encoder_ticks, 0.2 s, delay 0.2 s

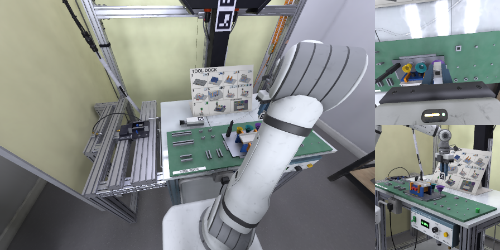R joints 40 17 94 0 68 -40, 458 -331 146, 1 -1 -100, 1 -100 1, 19. Torso joints 387. Camera 5 137 562, 71 -12 -69, -16 -99 0
2498,2247,3112,2043,2825,1596,19,387

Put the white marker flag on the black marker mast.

2386,2112,3218,2045,2859,1707,0,387
